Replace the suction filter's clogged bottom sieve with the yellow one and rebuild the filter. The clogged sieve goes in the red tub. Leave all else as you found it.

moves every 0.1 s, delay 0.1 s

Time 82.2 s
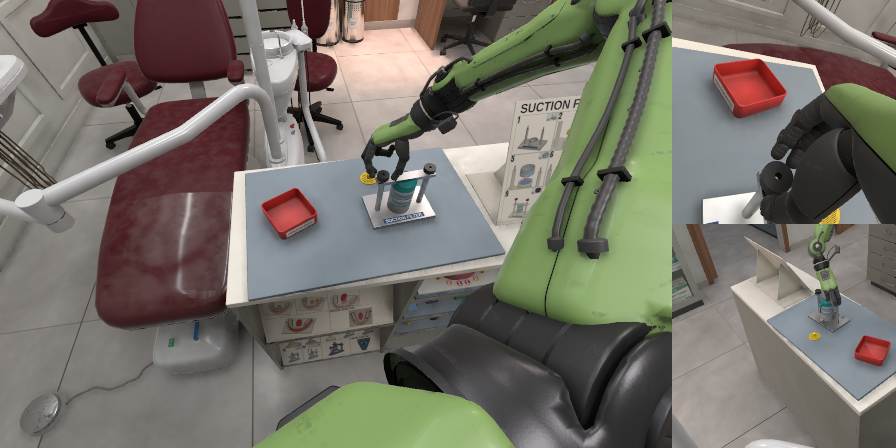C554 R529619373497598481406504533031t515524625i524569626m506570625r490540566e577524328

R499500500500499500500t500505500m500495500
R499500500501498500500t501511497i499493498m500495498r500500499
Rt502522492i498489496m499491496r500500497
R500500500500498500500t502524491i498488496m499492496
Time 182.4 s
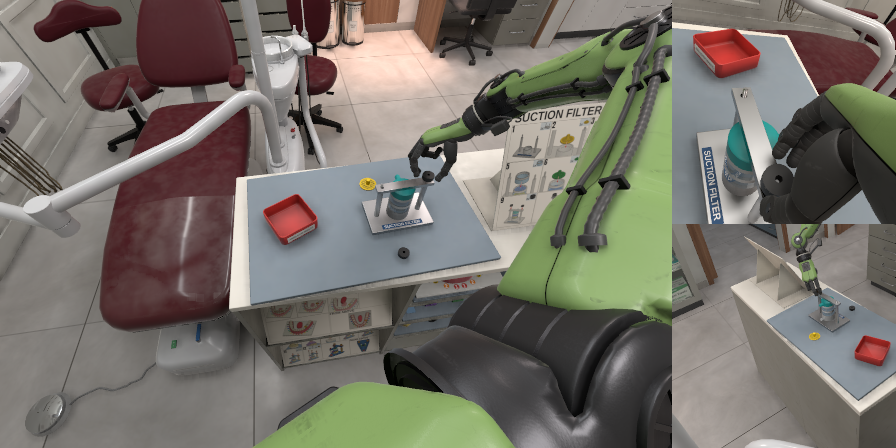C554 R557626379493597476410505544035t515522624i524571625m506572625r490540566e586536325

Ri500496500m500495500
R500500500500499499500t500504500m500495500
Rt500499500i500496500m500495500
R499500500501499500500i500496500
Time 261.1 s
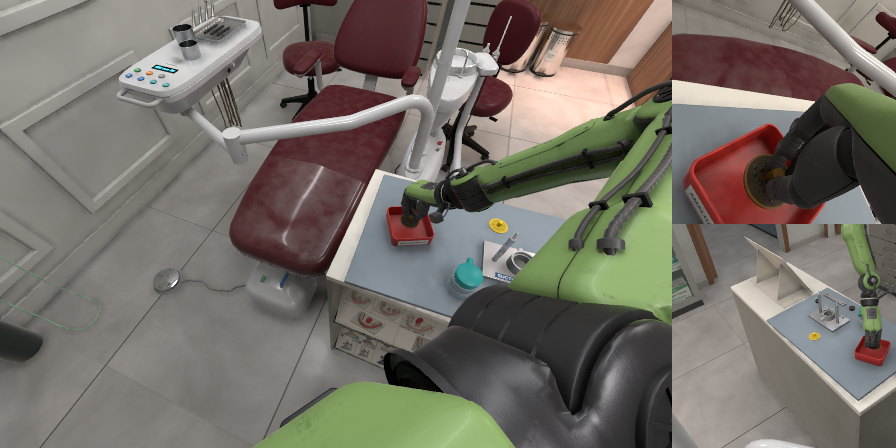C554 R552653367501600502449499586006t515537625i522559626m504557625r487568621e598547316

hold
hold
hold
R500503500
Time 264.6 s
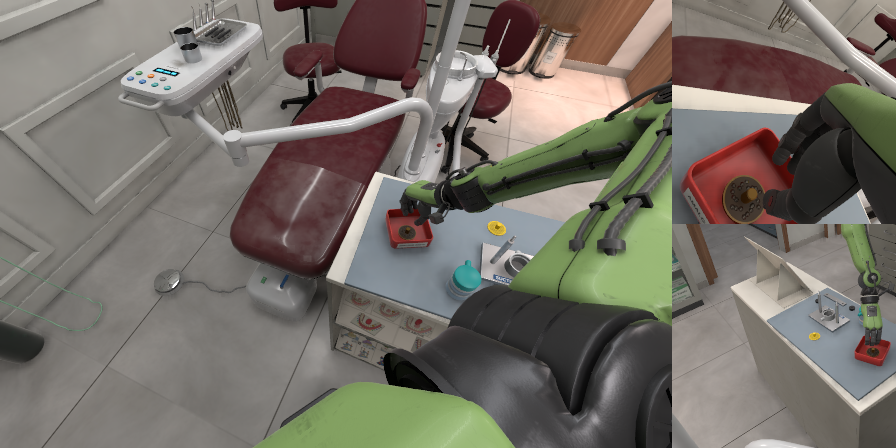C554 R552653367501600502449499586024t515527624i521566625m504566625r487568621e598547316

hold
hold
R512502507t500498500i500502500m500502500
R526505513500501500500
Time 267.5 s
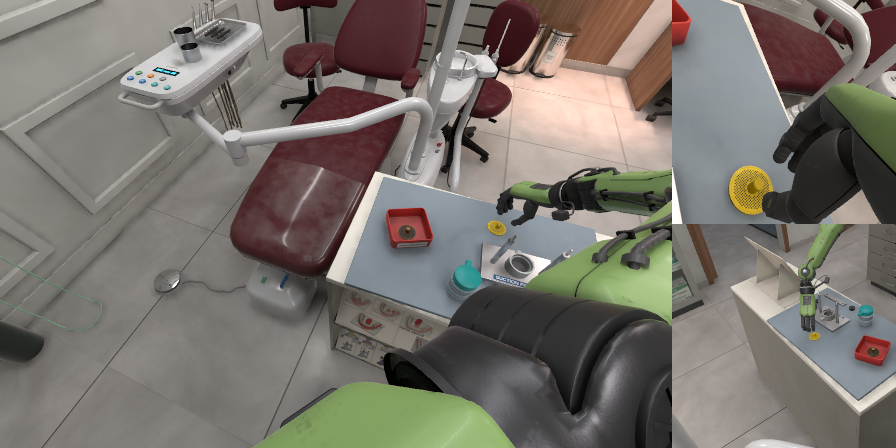C554 R618657370500600500456500590028t515525624i521568625m504568625r487568621e609562300

R495499502
hold
hold
hold
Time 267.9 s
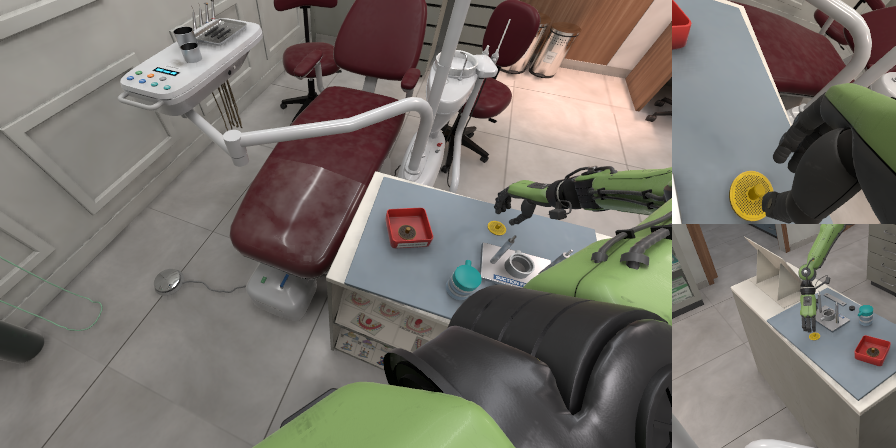C554 R617657371500600500456500590028t515525624i521568625m504568625r487568621e609562300

R500502500
R500509500e500509500
R500517500e500517500
R500521500e500521500
R500519500e500519501
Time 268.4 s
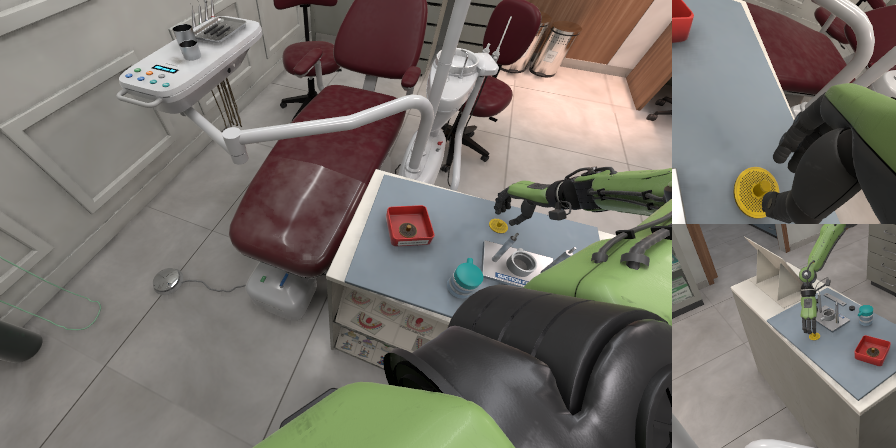C554 R617657371500600500456500590028t515525624i521568625m504568625r487568621e609563300

R500513500e500514501
hold
hold
hold
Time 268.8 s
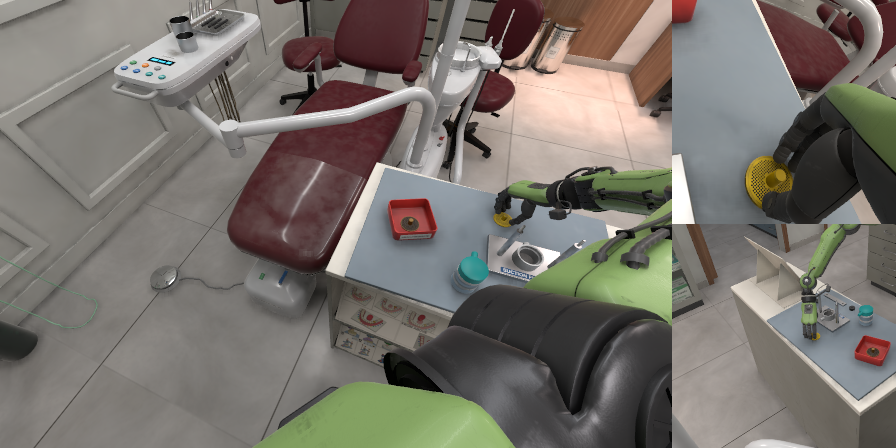C554 R617657371500600500456500590028t515525624i521568625m504568625r487568621e609561300

hold
hold
Rt500510500i500493500m500492500
Rt500511500m500493501
Ri500493500m500492500
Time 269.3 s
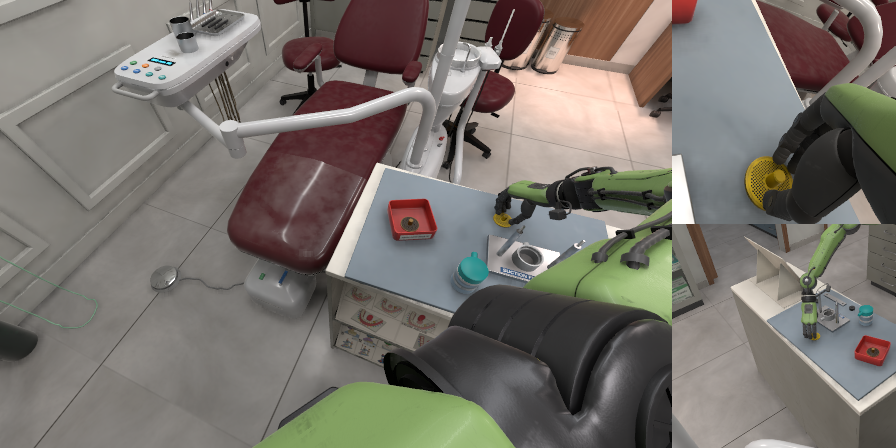C554 R617657371500600500456500590020t515530624i521565626m504564625r487568621e609562300

Ri500494500m500494500
hold
Rt500501500i500496500
Rt500502500i499494499
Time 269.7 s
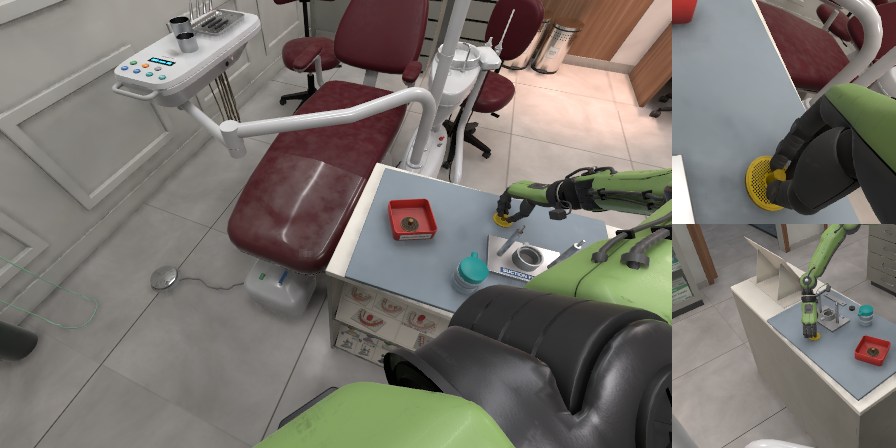C554 R617657371500600500456500590008t515535624i521559626m504557626r487568621e609562300

Rt501504500i499493498
Rt501505500i499492498
Rt502507499i500492497
Rt502508497i500493497
Ri500497498
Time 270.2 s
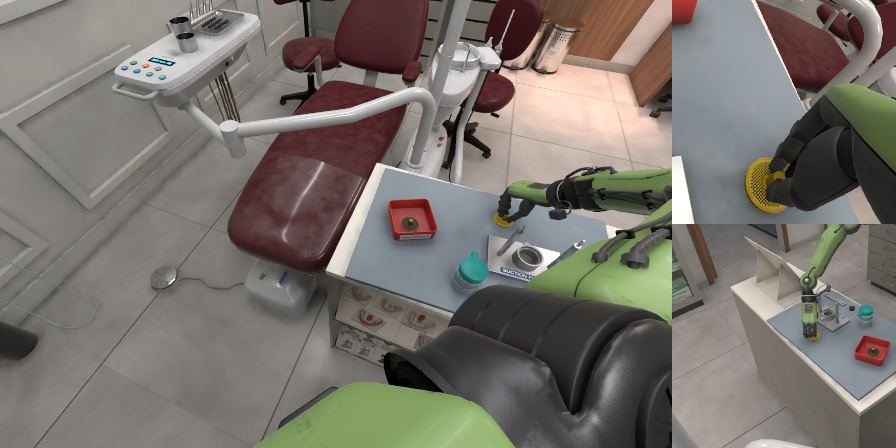C554 R617657371500600500456500590006t515535625i521556626m504557626r487568621e609562300

hold
hold
R499498500
R499493500e500493500
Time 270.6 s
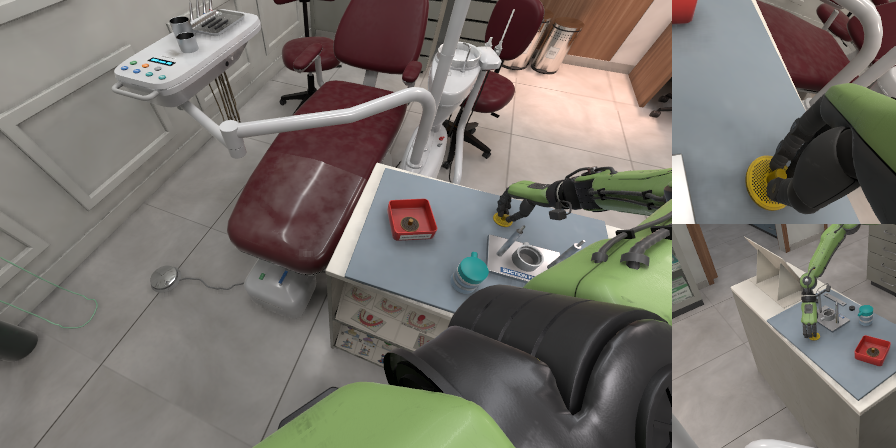C554 R617657371500600500456500590006t515537624i521559626m504557626r487568621e609562300

R500486500e500486500
R500479500e499480501
R499473499e499476502
R499471499e499475503
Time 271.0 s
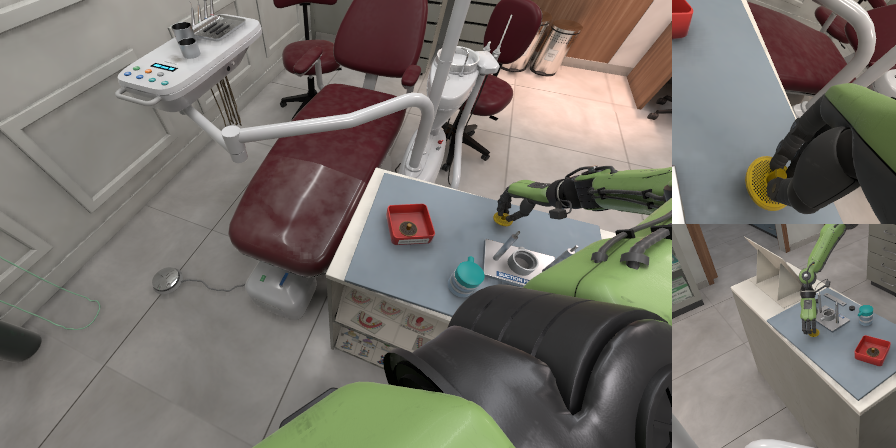C554 R617656371499600500456500590006t515537624i521559626m504557626r487568621e609561301

R499473499e499477502
R499476498e500478501
R499477498e500478500
R499477498e500478500
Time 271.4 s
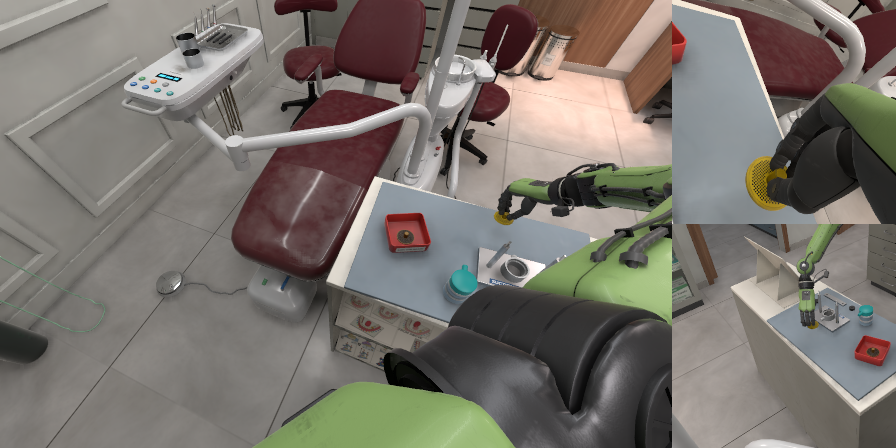C554 R617656371499600499456500590006t515537624i521559626m504557626r487568621e609561301

R499477498e500478500
R499479498e500479500
R499483499e501481498
R499490499e501489499
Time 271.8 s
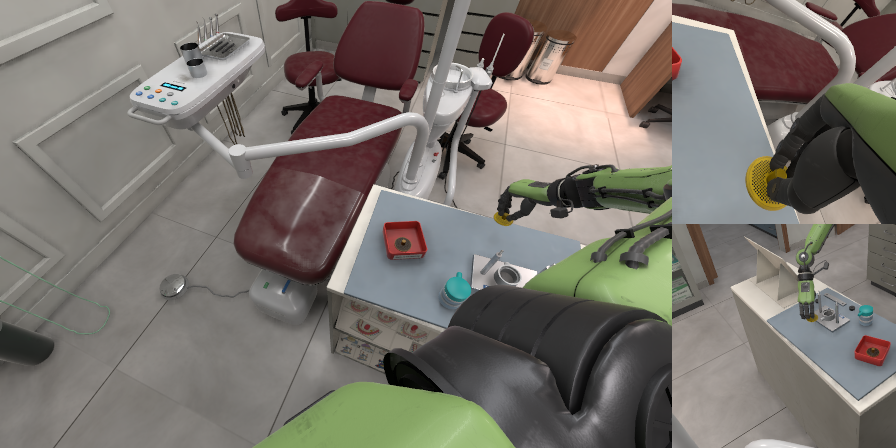C554 R617657371500600500456500590006t515537624i521559626m504557626r487568621e609561300

hold
hold
hold
hold
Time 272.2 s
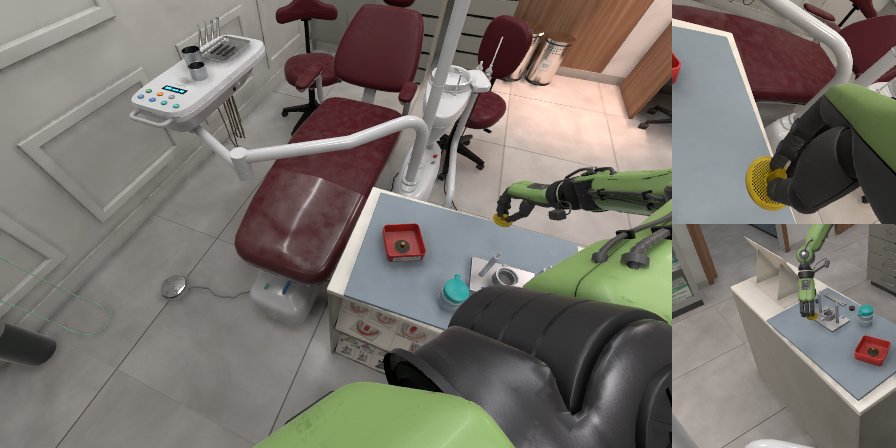C554 R617657371500600500456500590006t515537624i521559626m504557626r487568621e609562300

R498499501
R487498507
R475496513500499500500
R465494517500498500500
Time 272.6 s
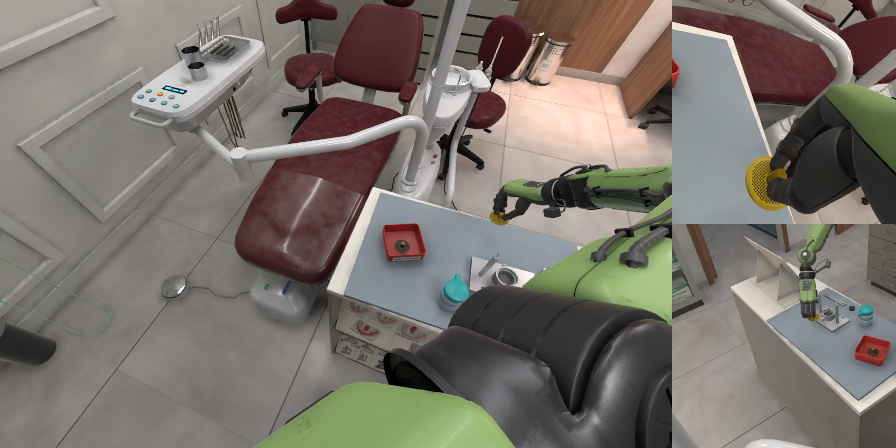C554 R611656374500600500456500590006t515537624i521559626m504557626r487568621e608560302

R459493517500498500500
R456492516500498501500
R455492513501498501500
R454492510501498500500
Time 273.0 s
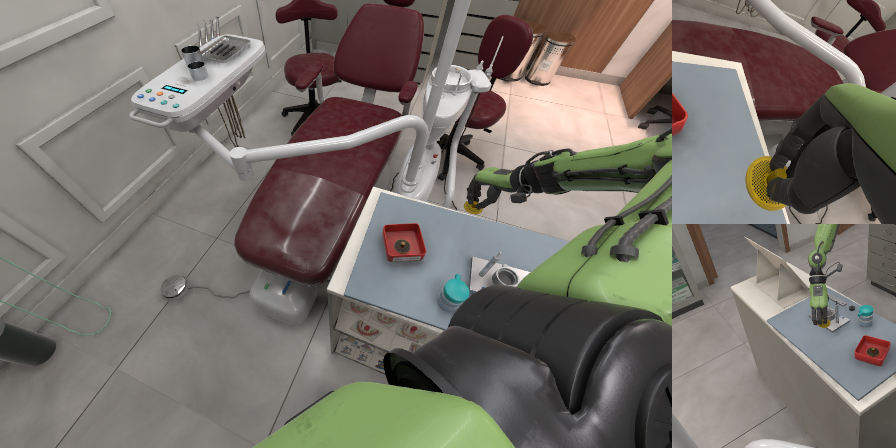C554 R595653380499600500454499589006t515537624i521559626m504557626r487568621e605555307

R453491507500498500500
R453491504500498500500
R453491500500498500500
R453491497500498500500
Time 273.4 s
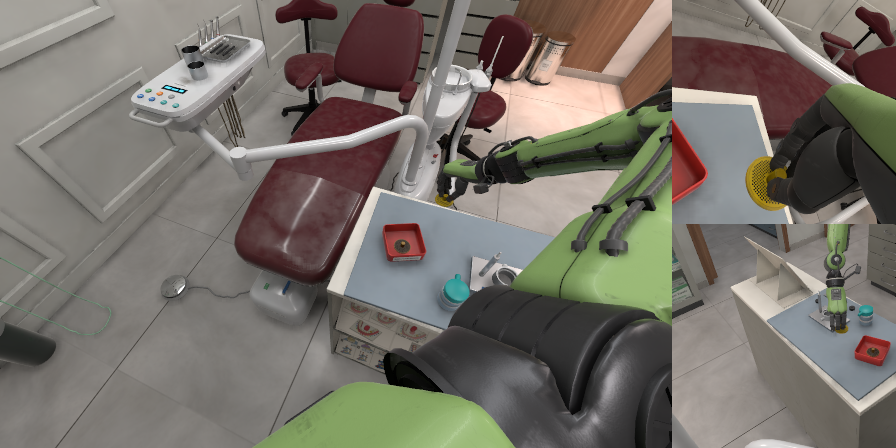C554 R572649383500600500451500587005t515537624i521559626m504557626r487568621e598547316

R454491494500498501500
R455492491500497501500
R456492488
R461492487500498500500
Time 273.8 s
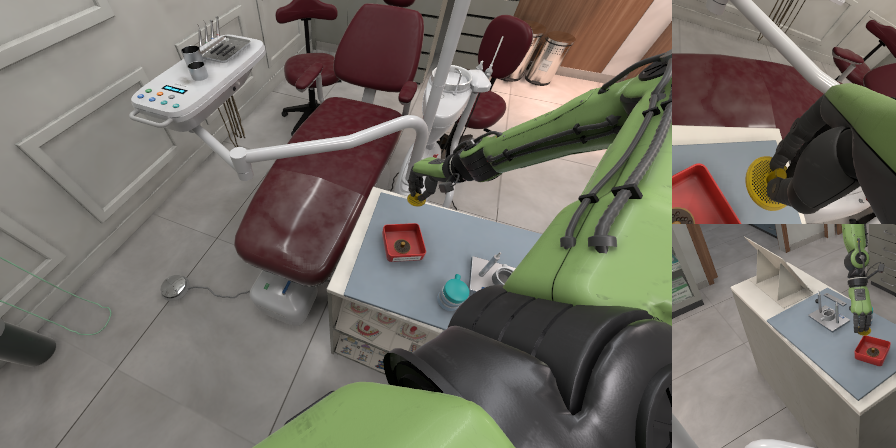C554 R552646379500600500448499585005t515537624i521559626m504557626r487568621e591541322

R470493488
R483496492
hold
hold
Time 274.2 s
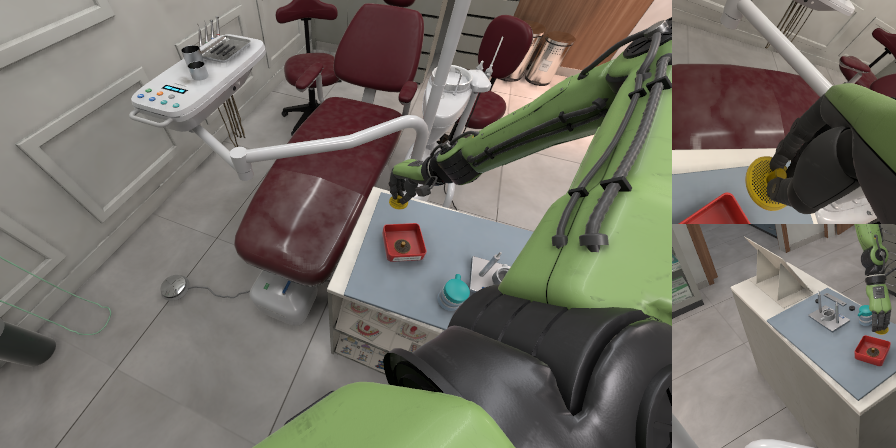C554 R544644376500600500447500585005t515537624i521559626m504557626r487568621e588538324

hold
hold
R499499500500499500500
B500500497
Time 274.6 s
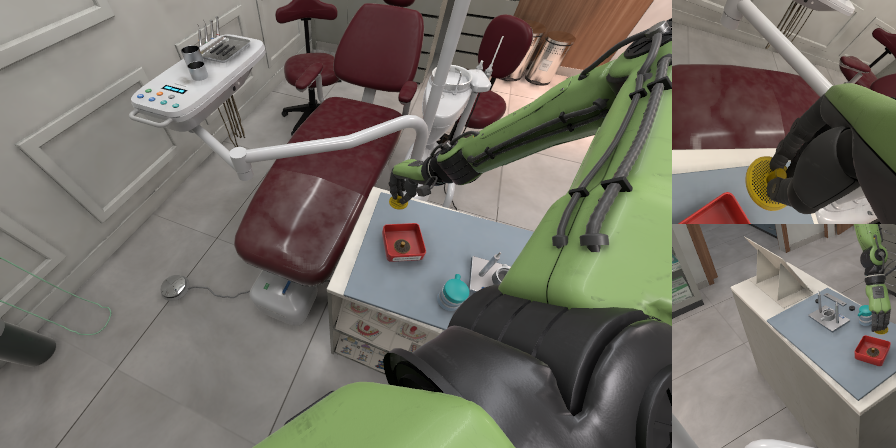C554 R544644376500600500447499585005t515537624i521559626m504557626r487568621e588538324

B501500488
R501500499 B501500473
R502501499 B501500458
B502500447
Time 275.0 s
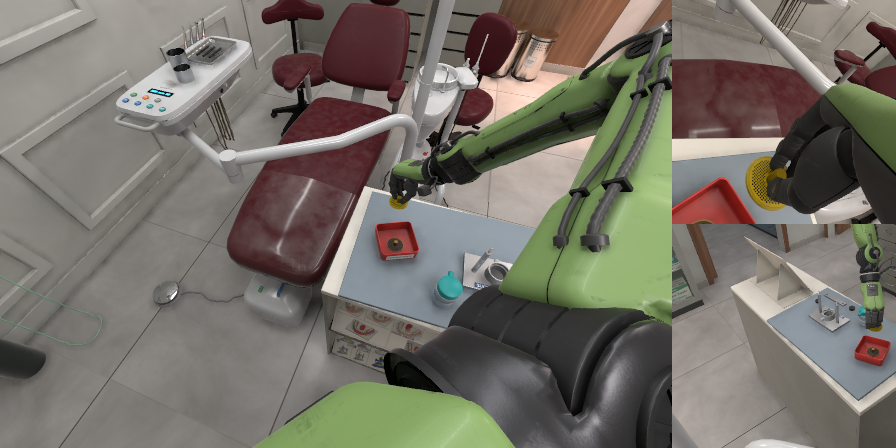C554 R544644376500600500446500584005t515537624i521559626m504557626r487568621e589538323

B503500438
R501500500500501500500 B503500432
B502500428
B502500427
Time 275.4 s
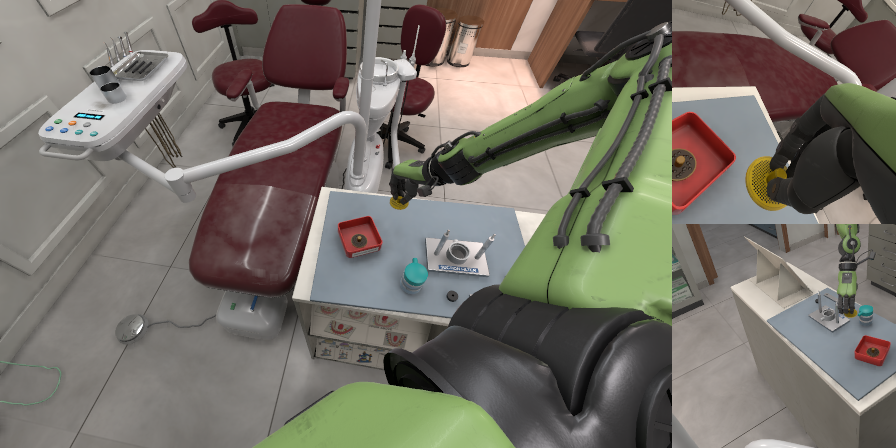C554 R544644376499600500447499585005t515537624i521559626m504557626r487568621e589538323

B503500429
B503500435
B502500443
R498499500 B502500453
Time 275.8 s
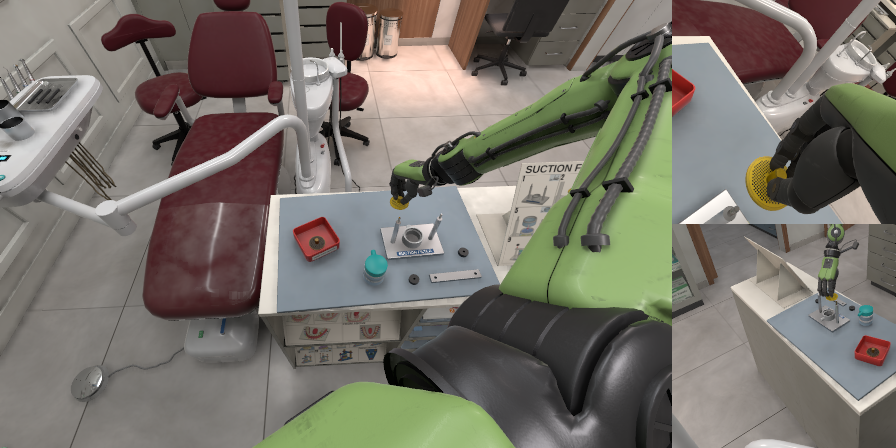C554 R544644376499600500447499585005t515537624i521559626m504557626r487568621e586538325

B502500465
B501500478
hold
R498499500
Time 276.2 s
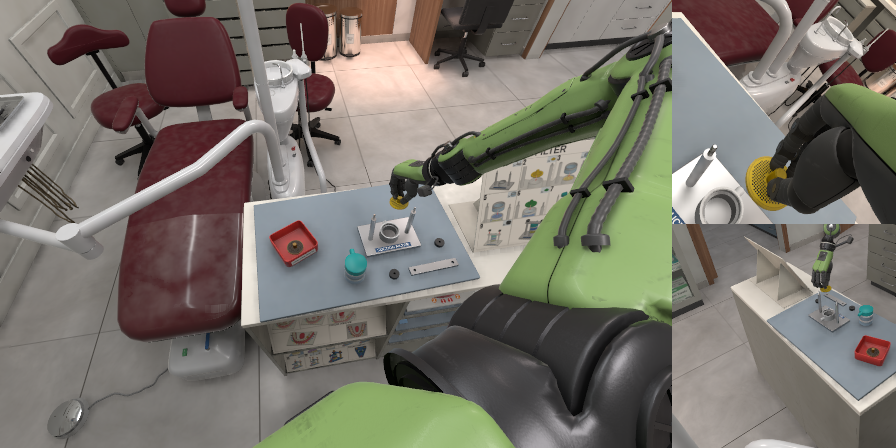C554 R544644376499600501447499585005t515537624i521559626m504557626r487568621e588538324

hold
hold
hold
hold
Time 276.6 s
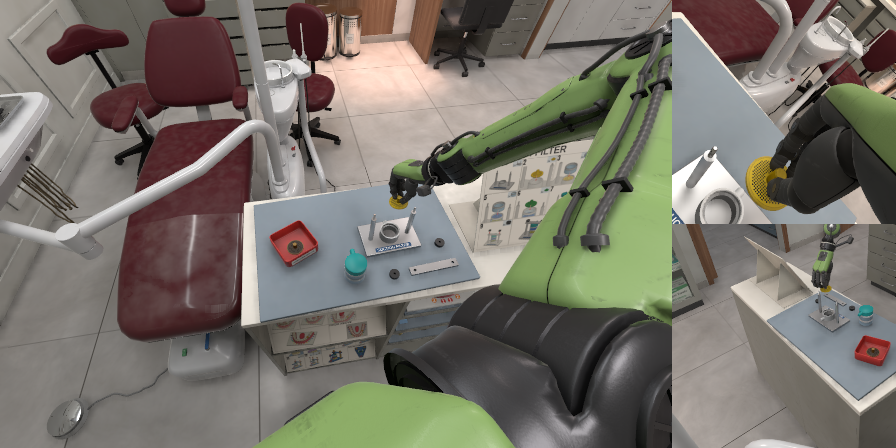C554 R544644376499600500447499585005t515537624i521559626m504557626r487568621e588538324

R500497498503500502500
R499495496505500504500
hold
R500499498501500501500
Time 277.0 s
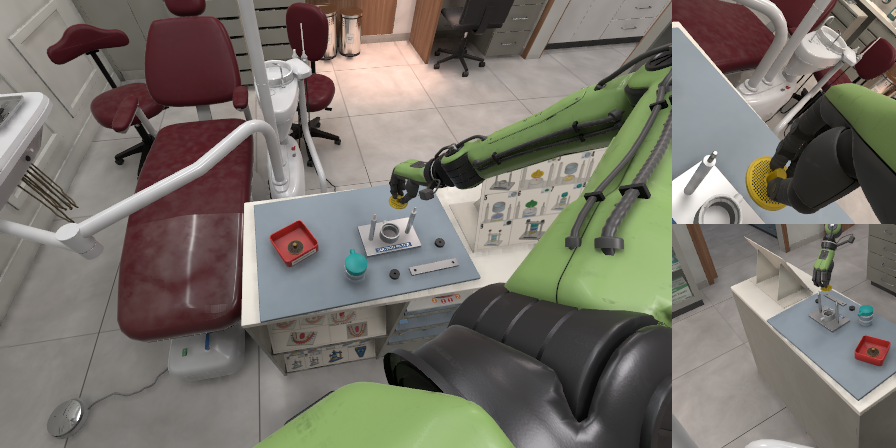C554 R543643375496600505447494585005t515537624i521559626m504557626r487568621e593541320

hold
hold
hold
R500503500e501504499
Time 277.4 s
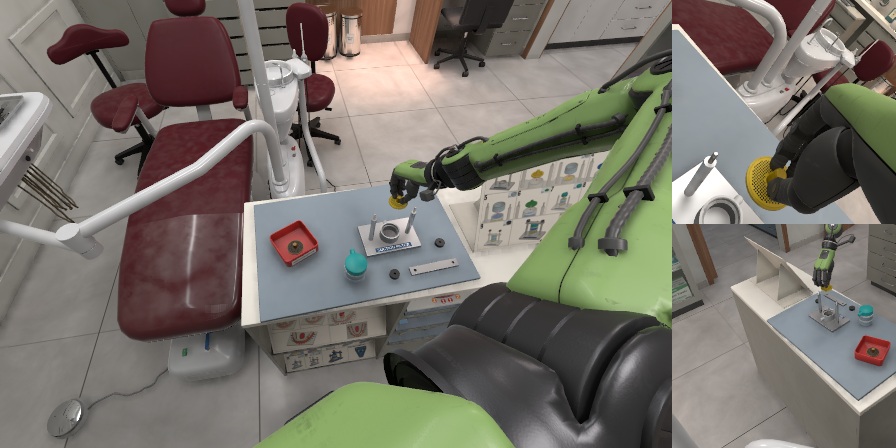C554 R543643375496600505447493584005t515537624i521559626m504557626r487568621e594541319

R500510500e501511499
R500518500e500518500
R500524501e499521501
R499528501e498521502
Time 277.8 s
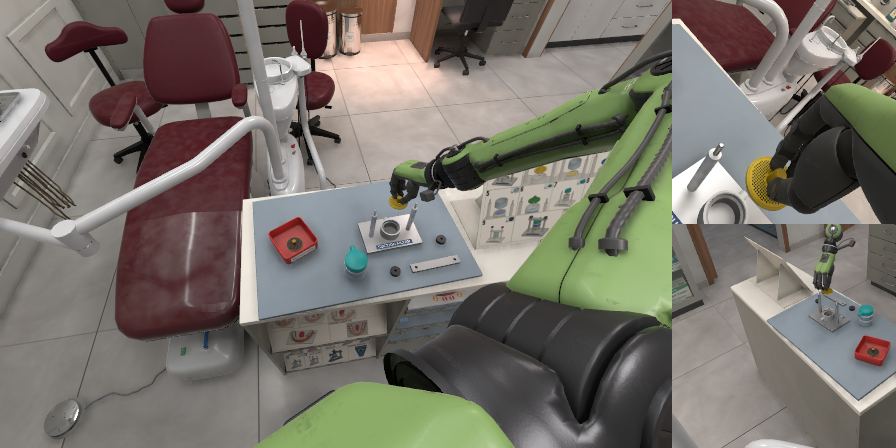C554 R544643375496600505447493585005t515537624i521559626m504557626r487568621e594540319

R499527500e498521501
R498525501501500501500e500522500
R498524502e500522500
R498524502e500522500
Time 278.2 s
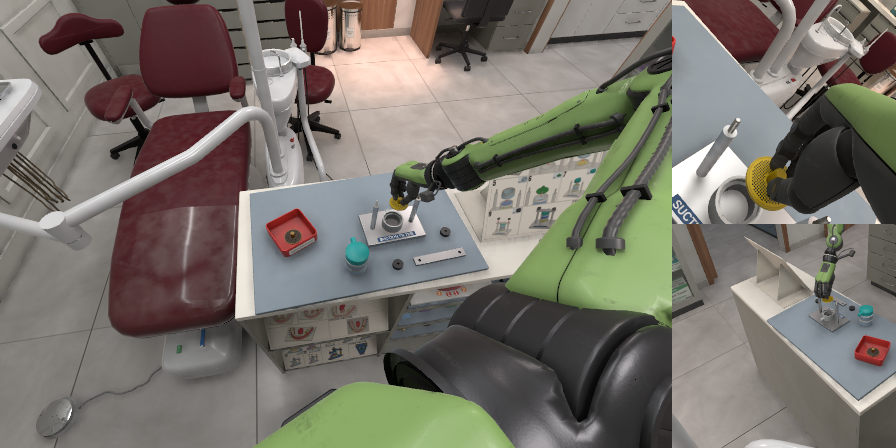C554 R544643375496600504447494585005t515537624i521559626m504557626r487568621e593541320

R498525502e500522500
R498525501e500522500
R498522501e501522499
R498516501e502520498
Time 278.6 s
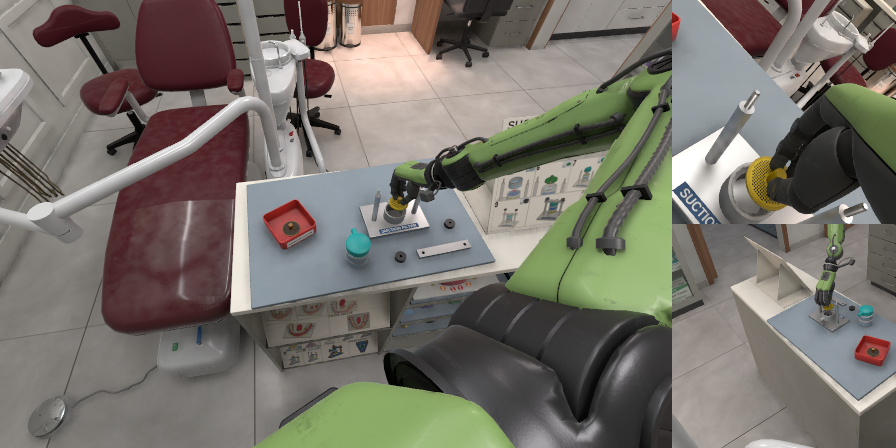C554 R544643375496600505447494585005t515537624i521559626m504557626r487568621e594541320

R499508501
R500501500
hold
hold
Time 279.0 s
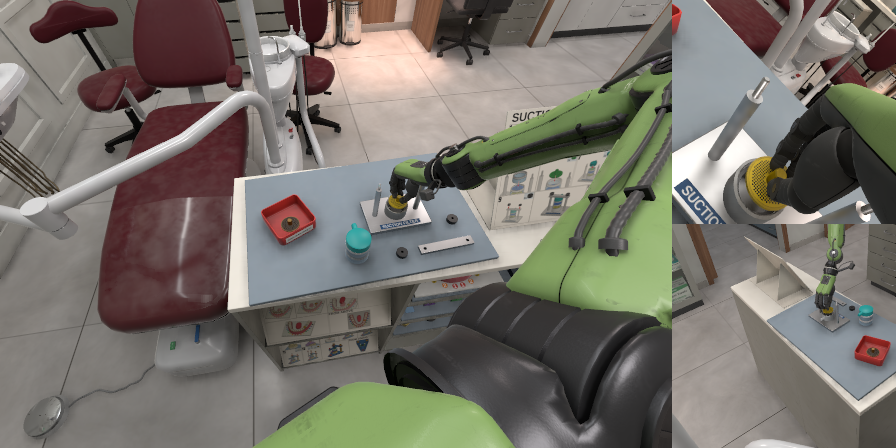C554 R543643375495600505447493585005t515537624i521559626m504557626r487568621e594541319

hold
hold
R499499500
hold
hold
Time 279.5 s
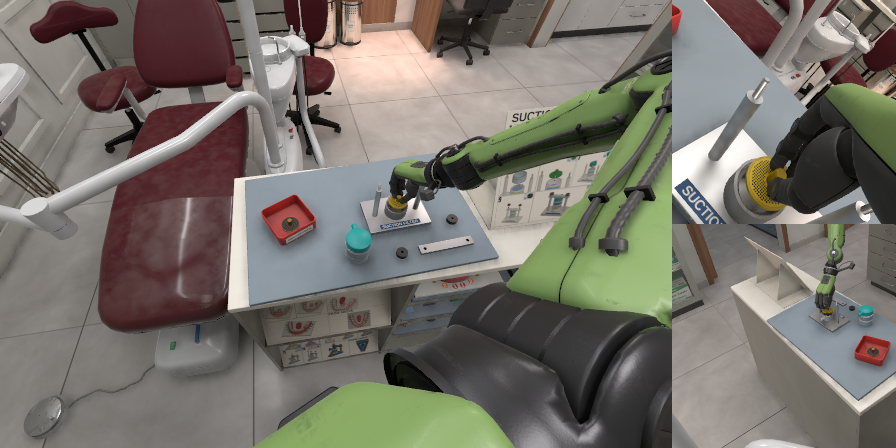C554 R543642375495600505447493585005t515537624i521559626m504557626r487568621e594541320

hold
hold
hold
R500500499
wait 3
R500502500
R500507500e501508499
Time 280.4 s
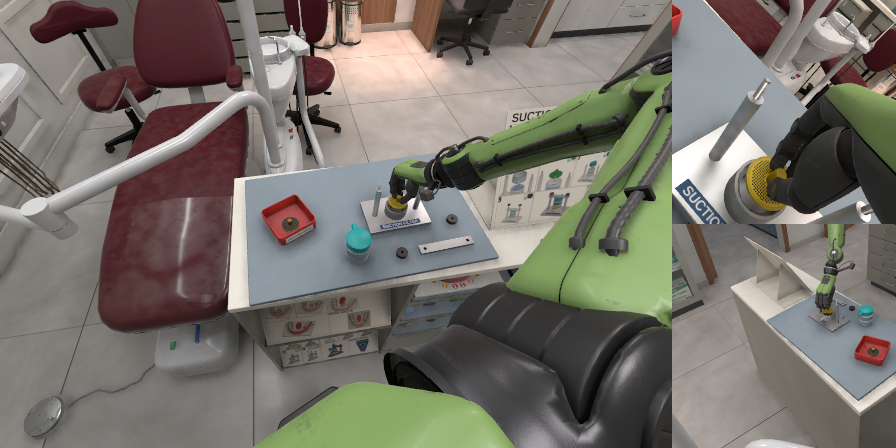C554 R543643375495600505447493585005t515537624i521559626m504557626r487568621e594541319

R500512500e501513499
R500512500e500512500
Re500506500
hold
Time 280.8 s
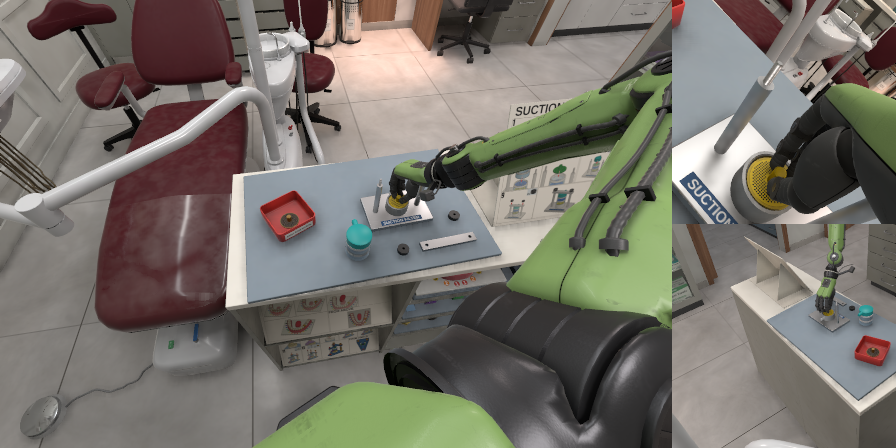C554 R543642375495600505447493585005t516538624i521560626m504557626r487568621e594541319

hold
hold
hold
Rt500487500i500507500m500507499
Rt501484500i499507500
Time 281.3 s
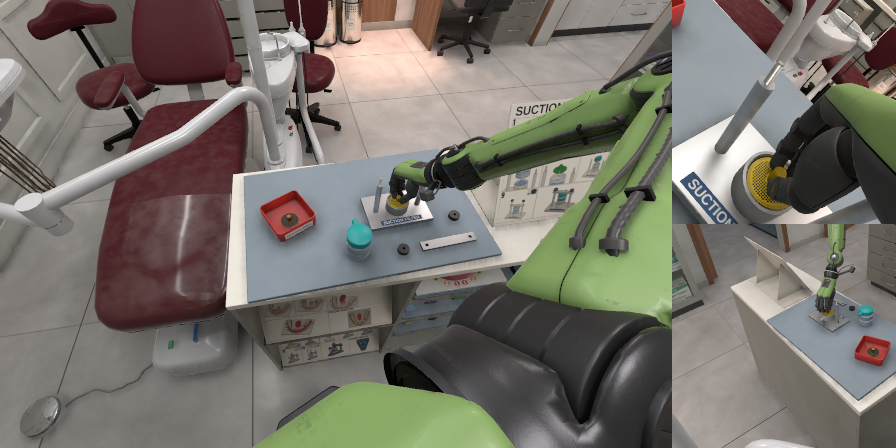C554 R543642375495600505447493585007t516537624i521560626m504558625r487568621e594541319

Rt502484500m500507500
Rt500493500i500506500m500507501
Rt499500501i500503500
Rt498503501
